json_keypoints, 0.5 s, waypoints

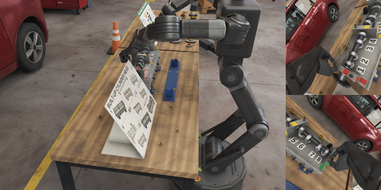R 451 -296 188, 0 1 -100, 99 13 0, 1, tips 14 35 124, 16 57 125, 7 46 63, -10 43 56, -22 42 51. L 515 92 188, -1 0 -100, -84 55 1, 1, tips 15 -35 124, 16 -57 125, 6 -45 63, -10 -42 56, -22 -42 51. Base. Camera 200 1379 860, 16 -82 -55, -98 -18 -1
{"right": {"points": [450.8, -297.1, 308.0, 440.2, -297.8, 188.0, 461.3, -294.9, 188.0], "thumb": [14.4, 35.1, 123.8], "index": [15.9, 57.3, 125.4], "middle": [6.5, 45.5, 63.1], "ring": [-10.1, 42.7, 55.7], "little": [-22.0, 42.0, 50.5]}, "left": {"points": [516.1, 92.0, 307.6, 506.5, 98.0, 187.7, 524.3, 86.4, 187.6], "thumb": [15.2, -34.8, 123.8], "index": [15.9, -57.2, 125.4], "middle": [6.5, -45.0, 62.8], "ring": [-10.1, -42.0, 56.2], "little": [-21.9, -41.7, 50.7]}, "base": [0.0, 0.0, 0.000]}

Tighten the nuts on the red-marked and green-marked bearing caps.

{"right": {"points": [450.5, -296.9, 309.1, 441.3, -292.4, 189.1, 459.5, -300.7, 189.1], "thumb": [17.0, 50.9, 118.4], "index": [19.0, 40.4, 118.6], "middle": [6.5, 45.5, 62.9], "ring": [-10.3, 42.7, 55.7], "little": [-21.6, 42.0, 50.4]}, "left": {"points": [515.7, 90.6, 308.0, 511.5, 100.2, 188.1, 520.1, 82.0, 188.0], "thumb": [16.3, -51.6, 118.1], "index": [18.8, -40.0, 118.2], "middle": [6.4, -44.5, 62.9], "ring": [-10.2, -42.3, 56.0], "little": [-21.5, -41.8, 50.5]}}
